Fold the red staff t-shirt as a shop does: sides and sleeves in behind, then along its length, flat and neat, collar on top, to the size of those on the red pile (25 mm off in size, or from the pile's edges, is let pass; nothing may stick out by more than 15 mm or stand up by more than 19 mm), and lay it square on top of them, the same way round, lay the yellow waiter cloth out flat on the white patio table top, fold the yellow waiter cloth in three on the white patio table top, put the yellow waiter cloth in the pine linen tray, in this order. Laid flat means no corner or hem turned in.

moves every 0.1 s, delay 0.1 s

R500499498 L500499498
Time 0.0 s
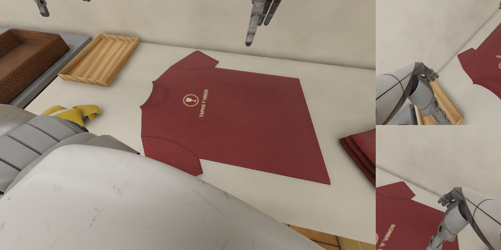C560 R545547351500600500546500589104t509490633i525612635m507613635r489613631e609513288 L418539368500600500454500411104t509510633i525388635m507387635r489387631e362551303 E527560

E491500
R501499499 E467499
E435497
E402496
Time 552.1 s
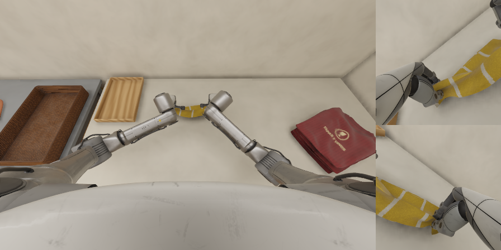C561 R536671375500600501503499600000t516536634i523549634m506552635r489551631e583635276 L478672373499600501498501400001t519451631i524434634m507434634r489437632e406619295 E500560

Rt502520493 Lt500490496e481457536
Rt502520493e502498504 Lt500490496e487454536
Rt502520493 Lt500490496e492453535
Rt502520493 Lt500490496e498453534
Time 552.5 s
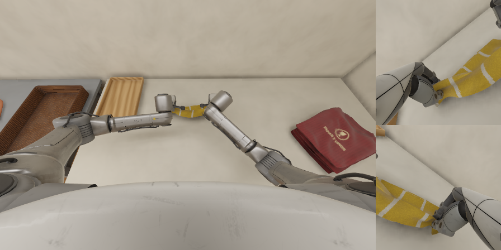C561 R536671375500600501503499600000t516536634i523549634m506552635r489551631e584634276 L478672373500600501498501400001t519451631i524434634m507434634r489437632e399600309 E500560

Rt502520493 Lt500490495e503453532
Rt502520493 Lt500489495e508453530
Rt502520493 Lt500490496e514454529
Rt502520493 Lt500490496e518455527
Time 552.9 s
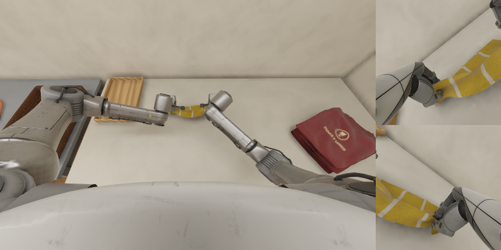C561 R536671375500600501503499600000t516536634i523549634m506552635r489551631e584634276 L478672373500600501498501400001t519451631i524434634m507434634r489437632e402581322 E500560

Rt502520493 Lt500490496e523456525
R500498499t502520493 Lt500490496e524461521
R500495499t502520493 L500495500t500490496e517475513
R500491499t502520493 L500490500t500490496e507485506
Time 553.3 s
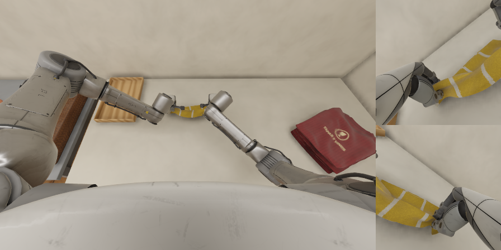C561 R536671375500600501503499600000t516536634i523549634m506552635r489551631e584634276 L478672373500600501498501400001t519451631i524434634m507434634r489437632e410565330 E500560

R500485500t502520493 L501483499t500490495
R501479502499499499500t502520493 L501478499499499501500t500490495
R502474505499498499500t502520493 L502473500500498501500t500490496
R504471507500497500500t502520493 L504470499500497500500t500490496e501479503
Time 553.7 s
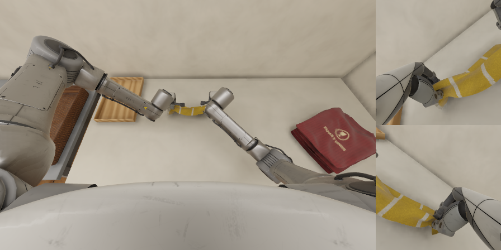C561 R536664376501600500502500600000t516536634i523549634m506552635r489551631e585632280 L478664373500600500499500400001t519451631i524434634m507434634r489437632e409558331 E500560

R505471509500494500500t502520493 L507470498500495500500t500490496e505478504
R507471512500492500500t502520493 L510471496500492500500t500489496e510482505
R509474514500491500500t502520493 L512474495499491500500t500489496e514485506
R509476515500490500500t502520493 L513477495500490501500t500490495
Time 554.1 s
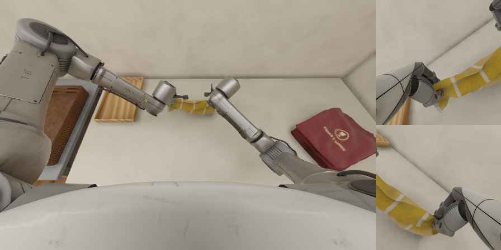C561 R539652381501600500492500600000t516536634i523549634m506552635r489551631e590627287 L481652372500600500508500400001t519451631i524434635m507434634r489437632e412550333 E500560

R509478514500490500500t502520493 L513479495500490501500t500489495i499510497
R509479514500490500500t502520493 L514480495500490500500t500489495m500504499
R509479514500490500500t502520493 L515480495500490500500t500489496
R509479514500490500500t502520493 L515480495500490501500t500489496e520489506
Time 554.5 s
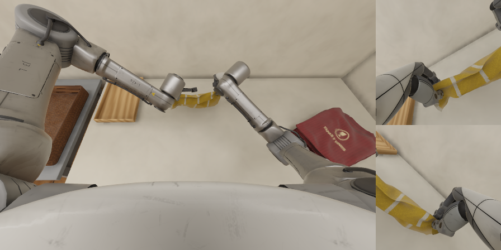C561 R543643387501600500477500597000t516536634i523549634m506552635r489551631e595619293 L487643371500600500523500403001t519451631i524434635m507434634r489437632e418546335 E500560

R509479514500490501500t502520493e505489510 L516480496500490501500t500489496e522489505
R509480514500490501500t502520493e510481516 L517480496500491500500t500489495i499511497m499504499r500501500e521490504
R508481514500490500500t502520493 L517481496500491500500t500489495m499505499
R509480514501491499500t502520493 L518481497500491500500t500488495
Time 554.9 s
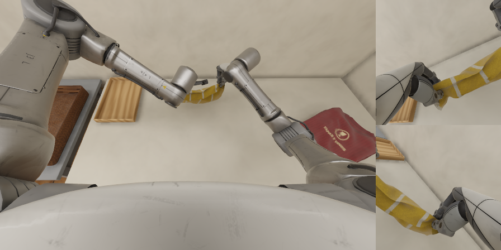C561 R547634394501600500462500593000t516536634i523549634m506552635r489551631e600611300 L494634369500600500537500407000t519451631i525434635m506434635r489437632e427541336 E500560

R508481514501491499500t502520493 L518482497500490501500t501488495m500505498r500501500
R508482513501490499500t502520493 L518483496500490501500t501487495i498511496
R508483513501490499500t502520493 L519484496500491500500t501487495r500501500
R508483513501490499500t502520493 L520484497500491500500t501487494e524494501
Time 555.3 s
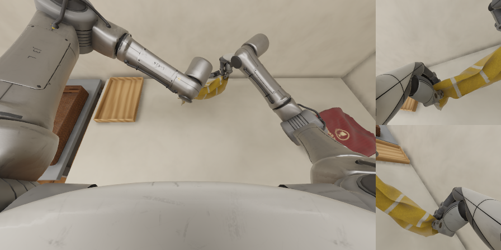C561 R551627400502600501449500586000t516536634i523549634m506552635r489551631e602603305 L502627368500600500551500414000t518451632i525435635m506435635r489438632e436538337 E500560

R507484513501490499500t502520493 L520485497500491500500t501487494e527493500
R507486512501491499500t502520493 L520487497500492500500t501487494e524498500
R506488510501492499500t502520493 L519488497500493500500t501487494e522501500
R505490509501493499500t502520493 L515491498500493500500t501487494e521499499
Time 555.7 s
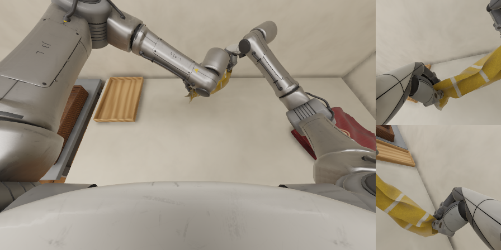C561 R554621406503600503437500578000t516536634i523549634m506552635r489551631e603595310 L511621367500600500561500421000t519451632i525435635m506435635r489439631e446536337 E500560

R503493506501495499500t502520493 L510494498500495500500t501487494e515502499
R501495502501497499500t502520494 L506496498t501487494e510501499
Rt502520494 L502497499501499500500t501487494e504502500
R499498499500499500500t502520493 Lt501487494e503502500
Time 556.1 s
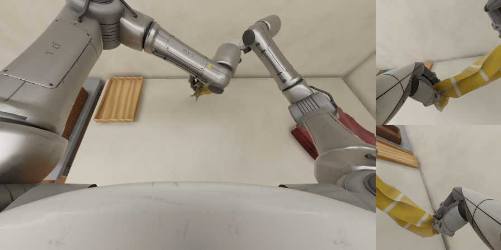C561 R555618409504600504432500573000t516536634i523549634m506551635r489551631e603593312 L516619367500600500566500425000t519451632i525435635m506435635r489439631e451536337 E500560

R499499499t502520493 Lt501487495
Rt502520493 Lt501487495
Rt502520493 Lt501487494
Rt502520493 Lt501487494
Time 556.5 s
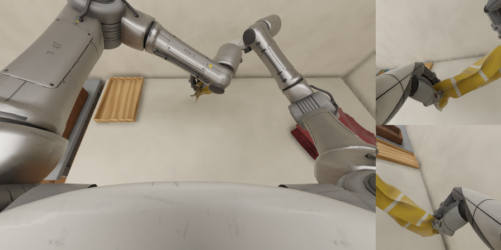C561 R556619409504600504431500573000t516537634i524550634m506552635r489551631e603593312 L516619367500600500566501425000t518451632i525435635m506435635r489439631e451536337 E500560

Rt502520493 L498499499t501487494m500505498
R498498498t502520493 Lt501487494
Rt502520493 Lt501487494
Rt502520493 Lt501487494
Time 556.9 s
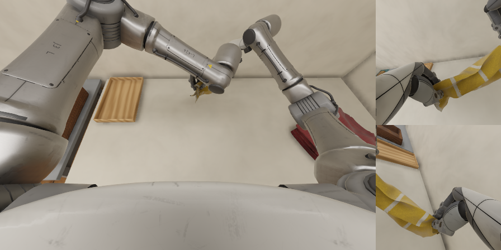C561 R555619409504600504431500573000t516537634i524550634m506552635r489551631e603593312 L516619367500600500566501425000t519451632i525435635m506435635r489439631e451536337 E500560

Rt502520493 Lt501487494
Rt502520493 Lt501487494
Rt502520493 Lt501487494 B500500501
Rt502520493 Lt501487494 B501502507
Rt502520493 Lt501487494 B503506518
Rt502520493 Lt501487494 B505510529
Rt502520493 Lt501487495 B506514540
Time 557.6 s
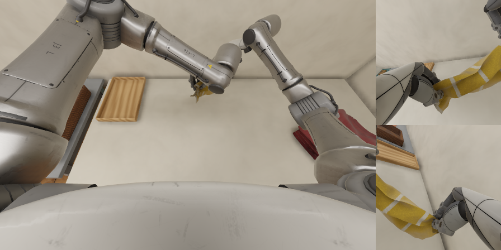C561 R555619409504600504431500573000t516537634i524550634m506552635r489551631e599593315 L515619367499600501566501425000t519451632i525435635m506435635r489439631e447536337 E500560

Rt502520493 Lt501487495 B508517551
Rt502520493 Lt501487494 B509520560
Rt502520493 Lt501487494 B510522566
Rt502520493 Lt501487494 B510525572
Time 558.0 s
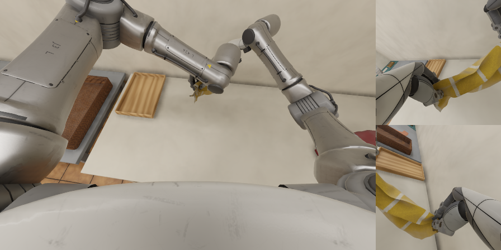C561 R555619409504600504431500573000t516537634i524550634m506552635r489551631e599593315 L515619367500600500566500425000t519451632i525435635m506435635r489439631e446536336 E500560

Rt502520493 Lt501487494 B511526576
Rt502520493 Lt501487494 B511526577
Rt502520493 L498499498t501487494 B511526577
Rt502520493 Lt501487494 B510525575
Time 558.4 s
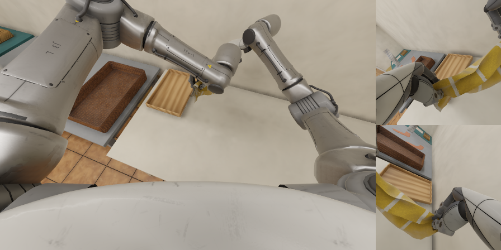C561 R555619409504600504431500573000t516537634i524550634m506551635r489551631e599593315 L516619367500600500566500425000t519451632i525435635m506435635r489439631e446536335 E500560

Rt502520493 Lt501487494 B510523570
Rt502520493 L500498497500500500500t501487494 B509522564
Rt502520493 Lt501487494 B508519557
Rt502520493 L499499499t501487494 B507516547
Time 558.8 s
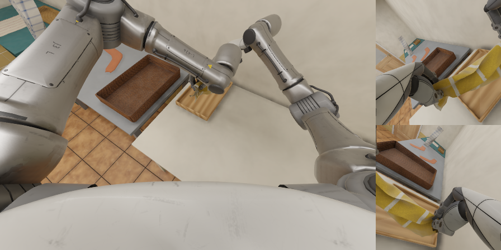C561 R556619408504600504431500573000t516537634i524550634m506551635r489551631e601593314 L516619366500600500566500425000t519451632i525435635m506435635r489439631e448536336 E500560

R500499498t502520493 Lt501487494 B506512538
Rt502520493 Lt501487495 B504508526
Rt502520493 Lt501487495 B502505514
Rt502520493 Lt501487494
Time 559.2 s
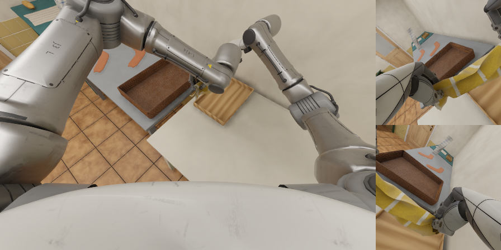C561 R556619408505600504431500573000t516537634i524550634m506551635r489551631e604593312 L516619367500600500566500425000t519451632i525435635m506435635r489439631e451536336 E500560

Rt502520493 Lt501487494i499512496
Rt502520493 Lt501487494r500501500
Rt502520493 Lt501487494
Rt502520493 Lt501487494
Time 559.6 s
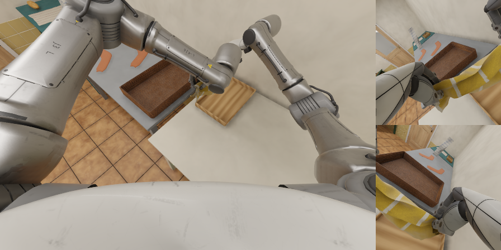C561 R555619409504600504431500573000t516537634i524550634m506551635r489551631e603593312 L516619367500600500566500425000t519451632i526435635m506435635r489439632e451536337 E500560

Rt502520493 Lt501487494
Rt502520493 Lt501487494
Rt502520493 Lt501487494
Rt502520493 Lt501487494
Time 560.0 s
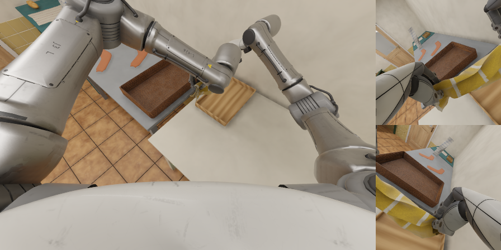C561 R555619409504600504431500573000t516537634i524550634m506551635r489551631e603593312 L516619367500600500566500425000t519451632i526435635m506435635r489440631e451536337 E500560

Rt502520493 Lt501487494
Rt502520493 Lt501487494
Rt502520493 Lt501487494
Rt502520493 Lt501487494
R499500498t502520493 L499500499t501487494
R499504498t502520493e497505502 L499505499t501487494e501507500
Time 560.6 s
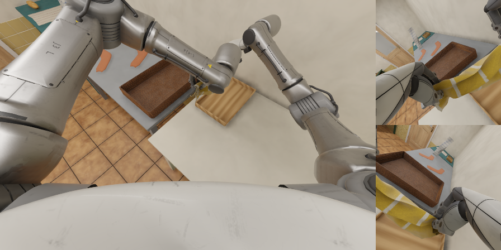C561 R555619409504600504431500573000t516537634i524550634m506551635r489551631e603593312 L516619367500600500566500425000t518451632i526435635m506435635r489440631e451536337 E500560

R499511499t502520493e497512503 L499512498t501487494e500515500
R499518499t502520493e497518503 L499518498t501487494e500522500
R499523499t502520493e497521502 L499523499t501487494e501525500
R499525499t502520493e497522501 L499525500t501487494e501526500
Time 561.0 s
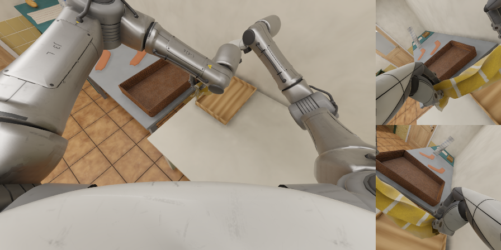C561 R555619409504600504431500573000t516537634i524550634m506551635r489551631e603595312 L516620367500600500566500425000t518451632i526435635m506435635r489440631e451538337 E500560

R499522499t502520493e497520502 L499522499t501487494e501524500
R498518499t502520493e498519502 L499518498t501487495e501521500
R498518498t502520493e498520502 L498519498t501487495e500522500
R499519498t502520493e497521502 L498521499t501487494e500523500
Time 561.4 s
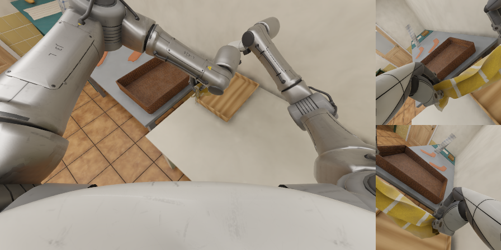C561 R555620409504600504431500573000t516537634i524550634m506551635r489551631e603595312 L516621367500600500566500425000t518451632i526435635m506435635r489440631e451538337 E500560

R499520499t502520493e497520502 L499520499t501487494e501523500
R499520499t502520493e497519502 L500519499t501487494e501522500
R499517499t502520493e498518502 L499518499t501487494e501521500
R499514499t502520493e498517503 L499516499t501487494e500519500
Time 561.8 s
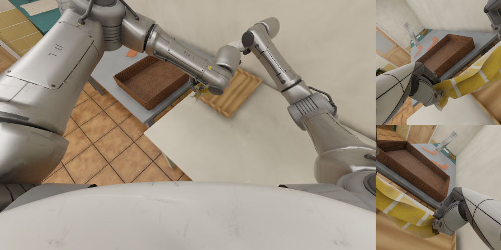C561 R555621409504600504431500573000t516537634i524550634m506551635r489551631e603595312 L516621367500600500566500425000t518451632i526435635m506435635r489440631e451538337 E500560

R499510499t502520493e498515504 L499511498t501487494e500516500
R499504498t502520493 Lt501487494
Rt502520493 Lt501487494
Rt502520493 Lt501487494
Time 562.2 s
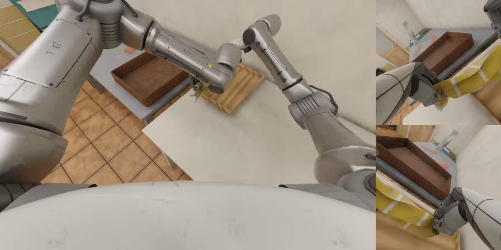C561 R555618409504600504431500573000t516537634i524550634m506551635r489551631e603593312 L516619367500600500566500425000t518451632i526435635m506435635r489440631e451535337 E500560

Rt502520493 Lt501487494
Rt502520493 Lt501487494
Rt502520493 Lt501487494
R499499500t502520493 L499499500t501487494
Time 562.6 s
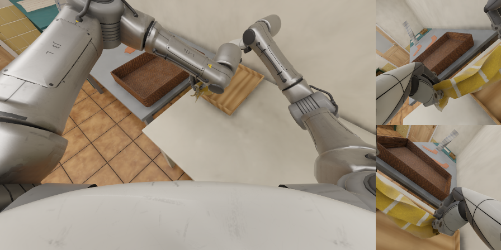C561 R555619409504600504431500573000t516537634i524550634m506551635r489551631e603593312 L516619367500600500566500425000t518451632i526435635m506435635r489440631e451536337 E500560

R500499502501500500500t502520493 L500499502501500500500t501487494
R502499506502500501500t502520493 L502499506502500501500t501487495
R505499511503500502500t502520493 L504500511503500502500t501487495
R507499515504499502500t502520493 L506500515504499502500t501487494
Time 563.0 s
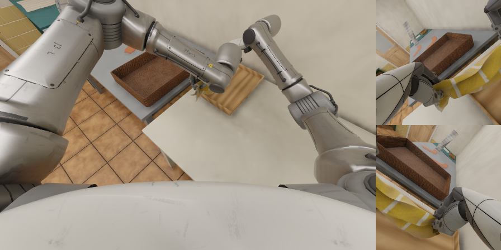C561 R556619411503600506431498573000t516537634i524550634m506551635r489551631e603592313 L517619369499600502566502425000t518451632i526435635m506435635r489440631e453536337 E500560

R508500518505499503500t502520493 L508499518504499502500t501487494
R508500520505500503500t502520493 L509499519505500503500t501487494
R508500520505500503500t502520493 L508500520506499503500t501487494
R508500520506499503500t502520493 L508500520506499503500t501487494
